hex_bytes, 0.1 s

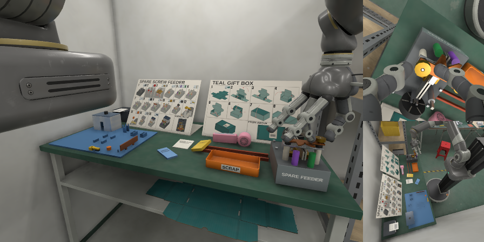R 373 177 475, 0 100 0, -99 0 -12, 31, tips 0 -28 176, 30 122 159, 0 26 178, -30 125 157. Base. Camera 1130, 0 27 96, 100 1 0

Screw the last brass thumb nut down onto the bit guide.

8088068048167EF81CD658008538008008008008007B8804800800800800800800
